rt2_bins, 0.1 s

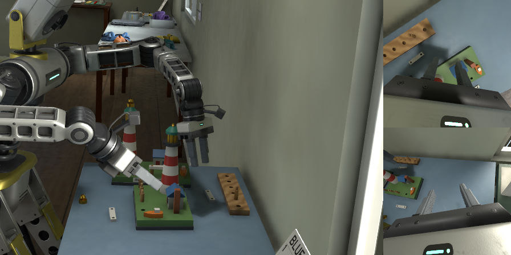R 461 -362 254, 62 44 -65, 58 -82 0, 60. L 533 44 164, 21 -13 -97, -51 -86 1, 40. Base. Camera 680 -1564 728, -10 96 -28, 99 13 6

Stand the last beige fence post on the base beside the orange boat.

0 128 128 128 128 128 128 116 141 139 120 129 127 139 161 128 128 128
